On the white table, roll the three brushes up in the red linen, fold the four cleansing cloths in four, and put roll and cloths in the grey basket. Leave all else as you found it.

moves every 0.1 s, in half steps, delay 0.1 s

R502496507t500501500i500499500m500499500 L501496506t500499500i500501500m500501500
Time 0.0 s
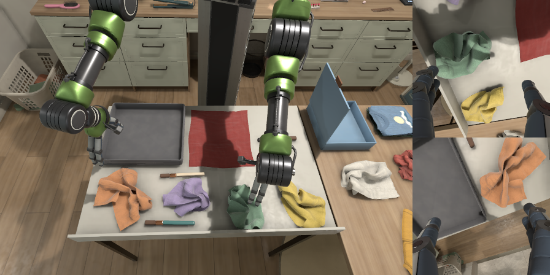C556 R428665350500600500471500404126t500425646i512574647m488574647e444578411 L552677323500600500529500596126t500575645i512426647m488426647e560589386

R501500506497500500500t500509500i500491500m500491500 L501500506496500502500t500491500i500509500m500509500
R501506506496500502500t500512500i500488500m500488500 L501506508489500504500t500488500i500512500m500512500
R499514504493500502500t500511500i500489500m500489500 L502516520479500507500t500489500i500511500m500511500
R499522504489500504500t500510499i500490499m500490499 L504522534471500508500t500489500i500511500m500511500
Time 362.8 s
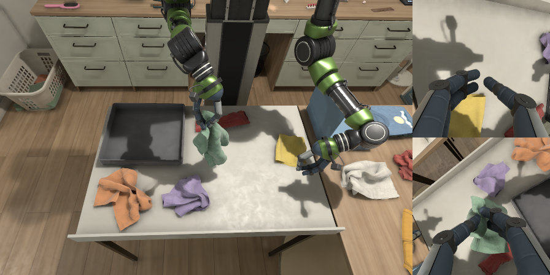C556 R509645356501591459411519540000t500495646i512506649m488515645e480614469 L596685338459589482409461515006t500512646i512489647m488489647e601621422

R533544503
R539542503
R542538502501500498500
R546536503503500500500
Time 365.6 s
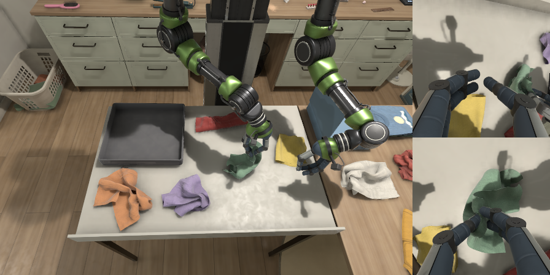C556 R555691358500598479405507530000t500495646i512506649m488515645e480622437 L596685338459589482409461515006t500512646i512489647m488489647e601622422

R534544502508484503500
R532542502508484503500
R526540503506484502500
R520532501504486501500
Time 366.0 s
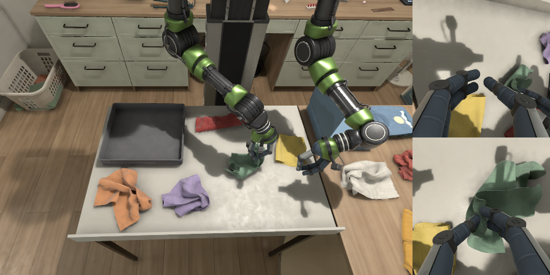C556 R562699358500599484402504520000t500495646i512506649m488515645e487623430 L596685338459589482409461515006t500512646i512489647m488489647e601622422

R514524501504490501500
hold
hold
R500500503
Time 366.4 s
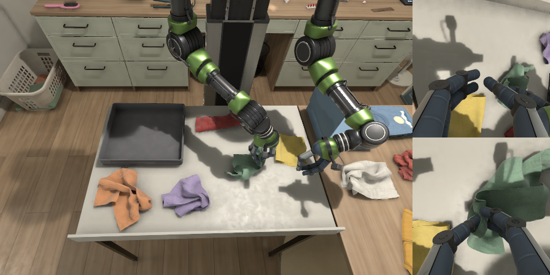C556 R564703358500599486401503515000t500495646i512506649m488515645e489622428 L596685338459589482409461515006t500512646i512489647m488489647e601622422

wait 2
R499502502t500506497i500492496
R500504503t500496499i500502497m500503500
R502508501t500486500i500509498m500507501
R502510501t500481500i500515498m500508501
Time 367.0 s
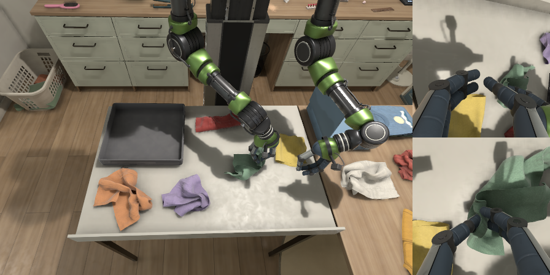C556 R564704358501599486401503515004t500491645i512508647m488517646e489622427 L596685338459589482409461515006t500512646i512489647m488489647e601622422

R502512501t500484501i500516500
R500512503t500492500
R500510503
R500506503i500502500
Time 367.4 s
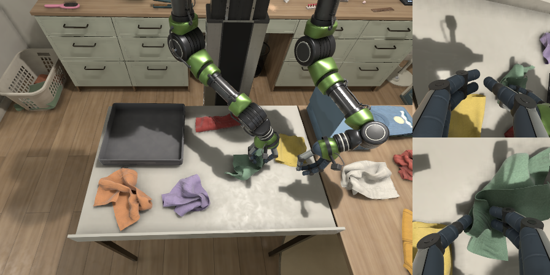C556 R565706358501599486401503515029t500476646i512523647m488522646e490622427 L596685338459589482409461515006t500512646i512489647m488489647e601622422

R500504503
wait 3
Rm500502501
R499496502 L498498506500500497500t500507500i500492500m500493500
R500484503 L498498516502500491500t500513500i500487500m500487500
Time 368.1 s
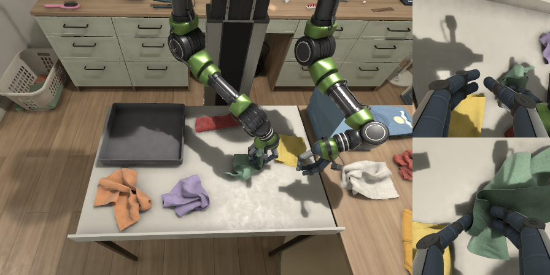C556 R565706358500599486401503515029t500476645i512523647m488522646e490622426 L596685338459589482409461515006t500512646i512489647m488489647e601622422

R500470503 L496496528503500487500i500488500
R500452503m500502501 L492496539505500481500
R496442502498498499500m500500501 L488496547503502480500
R487438500498496499500m500499500 L485500552505504478500
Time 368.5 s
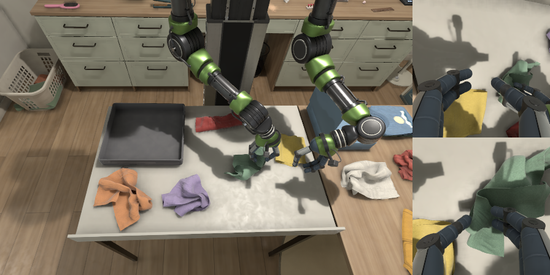C556 R565700358501599486401503515030t500476645i512523647m488524647e489622428 L595685343467593484406469514031t500525646i512477647m488476647e598622428

R477440497497494498500 L483502553505504481500
R465446495497492498500 L482504552505506484500
R455452495495490496500 L477504551505506484500
R448460495494486495500 L476504550504508485500
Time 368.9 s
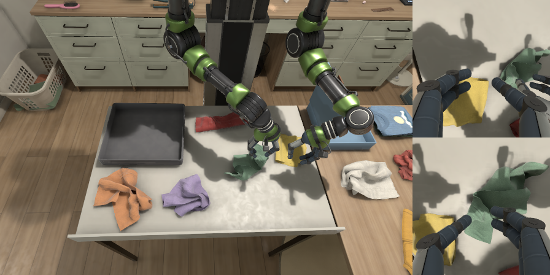C556 R562692357502599485401504512030t500476645i512523647m488523647e486623431 L593685350475596486404477516032t500525646i512476647m488476647e596623435

R444468494495486493500 L474504549504508485500
R439478493495484493500 L471506549506510487500
R438484491495486493500 L470508548506510487500
R435490489495486493500 L470508545506510487500
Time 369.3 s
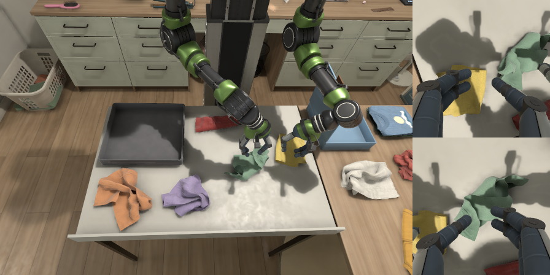C556 R551687356508598482400508502030t500476645i512523647m488523647e481622437 L588687359484598491403486521032t500525646i512476647m488476647e594622443

R436490487497486495500 L468508544506508487500
R436492487497486495500 L465508541504508488500
R436494487497486495500 L463510540504508488500
R436494487495486493500 L460512537506508489500
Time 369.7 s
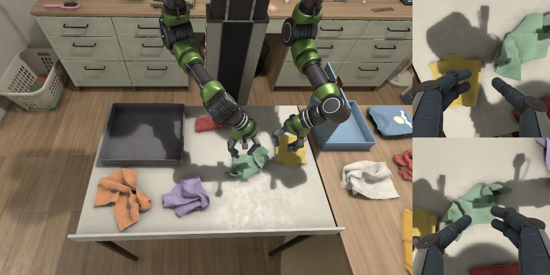C556 R542686354512597481401512495030t500476645i512523647m488523647e481622440 L584688365490599494403492525032t500525646i512476647m488476647e594622448

R436496487497486495500 L459512536506506489500
R434496486497486495500 L457512532506506489500
R436498487497486495500 L458512528505506491500
R440498488495488496500 L459512526505506491500
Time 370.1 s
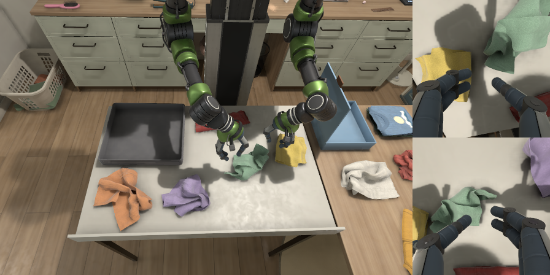C556 R531685351518596480402515486030t500476645i512523647m488523647e483622443 L576690371497600498404498529032t500525646i512476647m488476647e596621452

R449498490497490498500 L463512521503506492500
R461498492498492499500 L471510518
R474500494498494499500 L481506511
R484500498 L489502507501502498500
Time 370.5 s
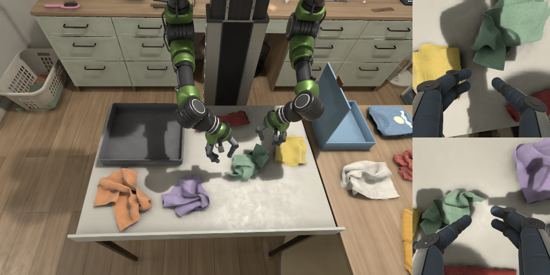C556 R524685350521596480403517481030t500476645i512523647m488523647e484622442 L572692373500600499405500531032t500525646i512476647m488476647e598621453

R493500499500498500500
hold
hold
hold
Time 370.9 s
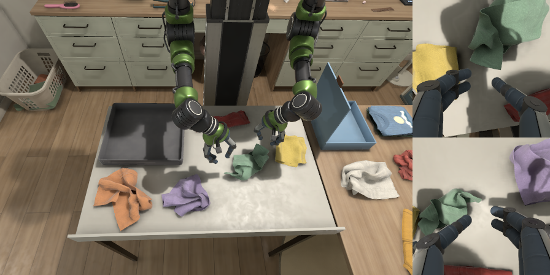C556 R523685349521596480404517480030t500476645i512523647m488523647e484622442 L571692374501600500405501532032t500525646i512476647m488476647e598621453

hold
L498498506497506498500t500496500i500503500m500503500
L497496510495512493500t500497499i500502499m500502499
L492494517490520487500t500492498i500506499m500506499
L488494521488526483500t500498500i500501500m500501500
L486494524485530480500t500494498i500504499m500504499
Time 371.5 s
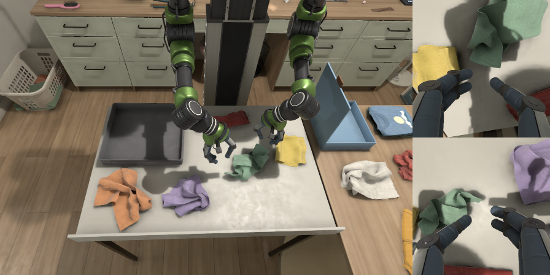C556 R523685349521596480404517480030t500476645i512523647m488523647e484622442 L570692375505600496408506538023t500520644i512480646m488480646e600620455

L486494524485532480500t500500501i500501500m500501500
L487494523485532480500t500502501i500500501m500500501
L488496521485532480500m500499501
L488498518486532479500
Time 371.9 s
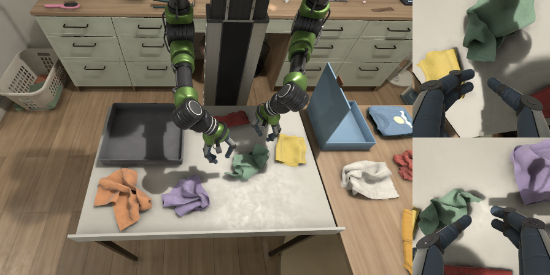C556 R523685349521596480404517480030t500476645i512523647m488523647e484622442 L568691379515598486417520553022t500520645i512481646m488480646e604620457

L488498516483534479500
L487498513483534479500
L489498514485532480500
L490500513486532479500
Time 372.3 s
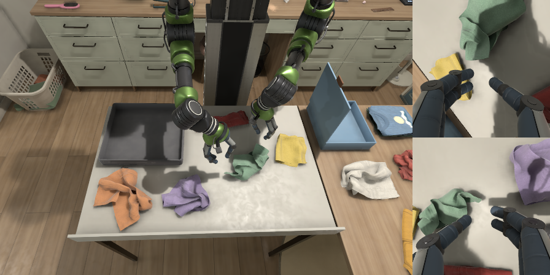C556 R523685349521596480404517480030t500476645i512523647m488523647e484622442 L566691380522595476430532563024t500521645i512480647m488480647e608619457

L490500510486532479500
L489500507485532478500
L489500504485532480500
L489502504485532480500
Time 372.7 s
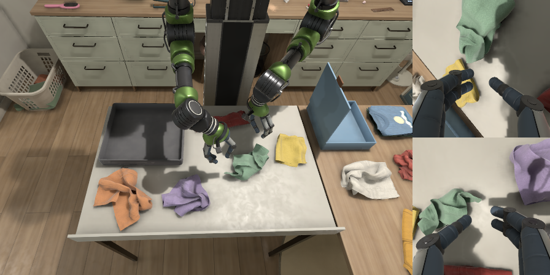C556 R523685349521596480404517480030t500476645i512523647m488523647e484622442 L565691382527589464447545571024t500521645i512480647m488480647e612619456

L489506501485532480500
L490508500483532479500
L491510495485534478500
L492514497486534479500
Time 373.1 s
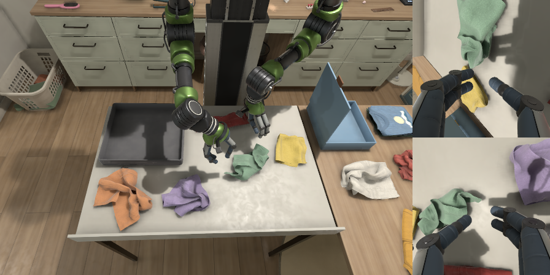C556 R523685349521596480404517480030t500476645i512523647m488523647e484622442 L563691381529582451466557575024t500521645i512480647m488480647e615619453

L492514494486532479500
L493518492485532480500
L495518491485532480500
L495518491485530480500
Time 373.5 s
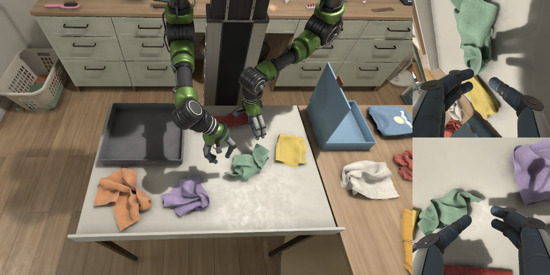C556 R523685349521596480404517480030t500476645i512523647m488523647e484622442 L562694380528573438490567574024t500521645i512480647m488480647e616619449

L495516491487528482500
L495512491488522486500
L497508495493516489500
L498506496497510495500
